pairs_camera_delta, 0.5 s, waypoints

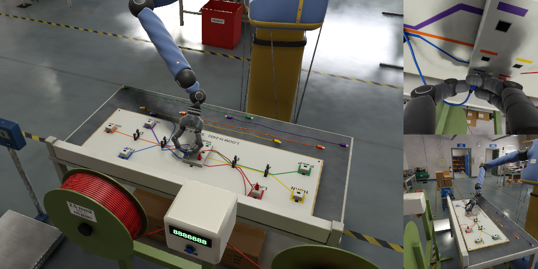R -76 83 1633, -22 98 2, 97 22 -13, 0, tips 0 -12 160, 15 0 157, -15 19 162. Base. Camera 1184, 0 -76 -64

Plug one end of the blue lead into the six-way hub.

position x=+5 y=+0 z=+2 rotation rx=-4.0 ry=-8.4 rz=+4.2 thumb thumb_x=+0 thumb_y=+18 thumb_z=-13 index index_x=+0 index_y=-9 index_z=-6 middle middle_x=+0 middle_y=-22 middle_z=-12 | base forward=+0 left=+0 turn_left=+0.0
